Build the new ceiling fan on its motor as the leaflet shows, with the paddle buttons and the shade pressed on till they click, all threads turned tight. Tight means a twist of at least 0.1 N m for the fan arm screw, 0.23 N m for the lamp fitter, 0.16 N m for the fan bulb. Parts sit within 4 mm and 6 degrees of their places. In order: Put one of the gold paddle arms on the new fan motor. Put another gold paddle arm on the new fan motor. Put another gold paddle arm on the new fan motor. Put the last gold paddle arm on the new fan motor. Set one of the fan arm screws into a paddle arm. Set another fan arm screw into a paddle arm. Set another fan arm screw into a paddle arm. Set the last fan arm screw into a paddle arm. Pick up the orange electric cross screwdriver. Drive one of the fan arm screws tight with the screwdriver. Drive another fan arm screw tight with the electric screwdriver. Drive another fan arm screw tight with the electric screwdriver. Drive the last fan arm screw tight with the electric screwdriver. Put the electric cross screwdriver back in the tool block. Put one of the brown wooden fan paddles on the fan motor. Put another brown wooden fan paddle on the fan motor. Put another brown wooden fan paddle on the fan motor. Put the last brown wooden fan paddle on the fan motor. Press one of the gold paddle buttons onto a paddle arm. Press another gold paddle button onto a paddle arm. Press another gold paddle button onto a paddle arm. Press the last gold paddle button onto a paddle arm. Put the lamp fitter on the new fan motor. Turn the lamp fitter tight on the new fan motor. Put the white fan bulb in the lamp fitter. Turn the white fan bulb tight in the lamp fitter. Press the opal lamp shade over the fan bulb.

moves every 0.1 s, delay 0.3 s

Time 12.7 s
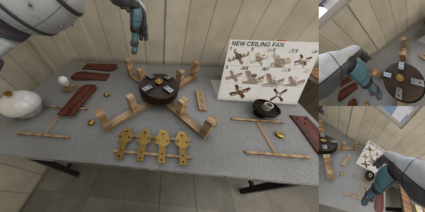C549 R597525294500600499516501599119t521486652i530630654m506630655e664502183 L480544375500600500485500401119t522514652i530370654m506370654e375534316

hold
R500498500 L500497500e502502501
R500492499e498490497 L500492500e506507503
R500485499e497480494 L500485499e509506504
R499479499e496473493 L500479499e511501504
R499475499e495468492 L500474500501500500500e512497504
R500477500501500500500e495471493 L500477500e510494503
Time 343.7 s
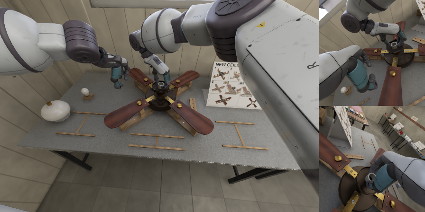C549 R503605391501600501578500438026t524535653i534582654m508582653e544517323 L456587364500600500482500402016t524468633i526417635m509446593e348518287

R501504500t500524493i498489497m500490497
Rt500510498i499495499m500496499
Rt500499500i501500500m500500499
Ri500501500m500501500
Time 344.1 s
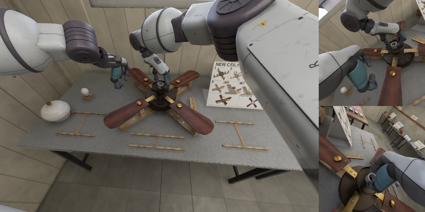C549 R503605391500600501578501437026t524535653i534582654m509581653e544516323 L456586364500600500482500402016t524468633i526417635m509446593e347518287

R500504500
Rt500501500i500501500m500501500
Rt500499500i500503500m500502500
Rt500494500i500507500m500507500
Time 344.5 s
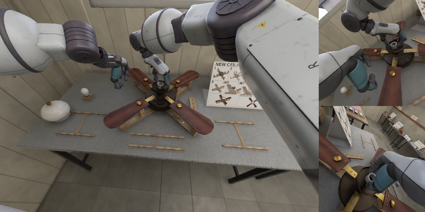C549 R503606390500600500578500437030t523532653i534583654m508583653e544516323 L456586364500600500482500402016t524468633i526417635m509446593e347518287

Rt499493500i500506500m500508501
Ri500503500m500504501
Rt499499500
hold
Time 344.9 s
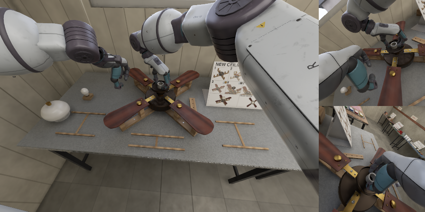C549 R503606390500600500578500437039t523529653i534588654m509588653e544517323 L456586364500600500482500402016t524468633i526417635m509446593e347518287

R500499500t499501500
hold
hold
hold
R500500500
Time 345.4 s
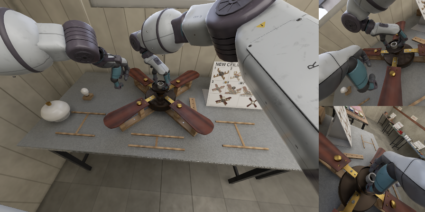C549 R503606390500600500578500437043t522526653i534590654m509590654e544517323 L456586364500600500482500402016t524468633i526417635m509446593e347518287

R499498500500492500500e503498500
R498496501500482500500e511500500
R499496501500471500500e522505501 Le500501500
R499499500501463500500e534512502
R499499499502455500500e539505500
R498502498502449500500
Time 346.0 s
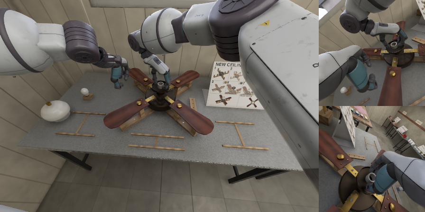C549 R502605390500600500585500448043t522526653i534590654m509590654e546516323 L456586364500600500482500402016t524468633i526417635m509446593e347518287

R498500498501445500500
R498500497501444501500
R499500497501444501500
R500500498501445501500m501500500e553488485
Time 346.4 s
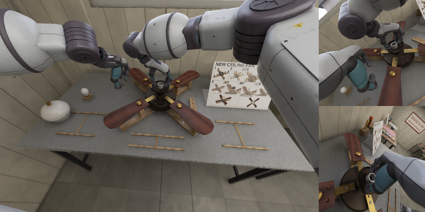C549 R502605390500600500600500510043t522526653i534590654m509590654e561517323 L456587363500600500482500402016t524468633i526417635m509446593e347518287

R501500498501445501500
R501500498501445502500e557497480
R502500499501447502500e551499480
R502500499501451502500
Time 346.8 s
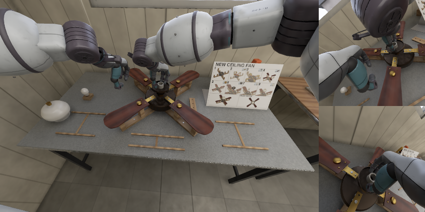C549 R501605389502600499560500580043t522526653i534590654m509590655e580511319 L456587364500600500482500402016t524468633i526417635m509446593e347518287

R502500499500457502500e534504485
R502501500500464502500
R502500501500470502500
R502503500499472501500
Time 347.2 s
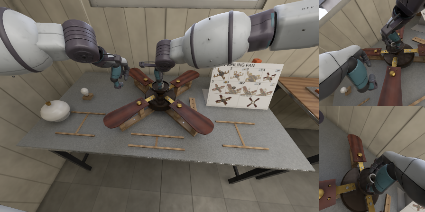C549 R501605389502600500487500599043t522526653i534590654m509590654e600510311 L456586363500600501482501402016t524468633i526417635m509446593e347518287

R502500501499473501500
R502500501500474502500
R502500502500475502500e512537500
R503501502500475501500e511551501
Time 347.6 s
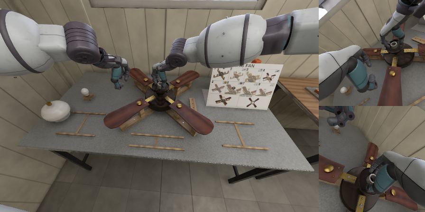C549 R502606389502600500442501581043t522526653i534590654m509590654e607513308 L456587364500600500482500402016t524468633i526417635m509446593e347518287

R502501501499474501500e506558502
R503501502499470500500e497554504
R503502502499466500500
R501502501499463500500
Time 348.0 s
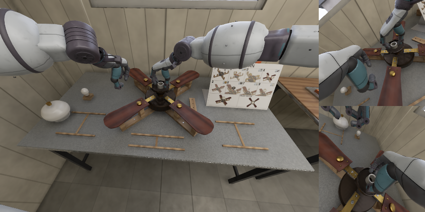C549 R502605389501600501416500554043t522526653i534590654m509590654e612526308 L456587364500600500482500402016t524468633i526417635m509446593e347518287

R500501501499459500500e465519517
R500501501499455499500
R499501502499455499500e448506521
R498501501499457499500
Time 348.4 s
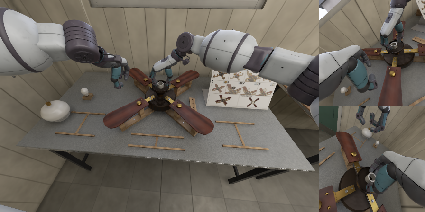C549 R503605389500600501400500507043t522526653i534590654m509590654e607545311 L456586363500600501482500402016t524468633i526417635m509446593e347518287

R498500501499464499500e451495517
R498500500499472499500
R499499500499484498500
R500500500499494498500
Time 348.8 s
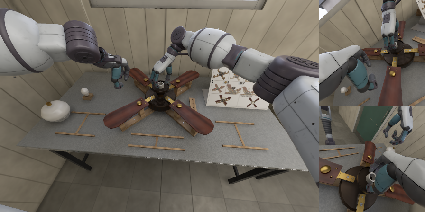C549 R503605390499600501417500445043t522526653i534590654m509590654e588549318 L456587364500600500482500402016t524468633i526417635m509446593e347518287

R500500500
R500500500500500499500
R500500500t500501500m500499500
Rt500504500i500497500m500496500
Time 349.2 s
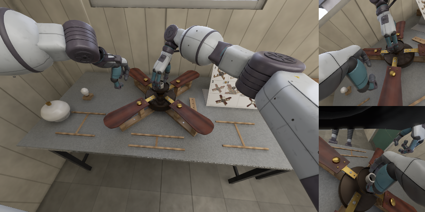C549 R503605390499600500434499425043t522526653i534590654m509590654e578547322 L456586364500600500482500402016t524468633i526417635m509446593e347518287

Rt500507500i500493500m500492500
Rt500510500i500490500m500490500
Rt500504500i500496500m499500500
Rt499500500m499498499
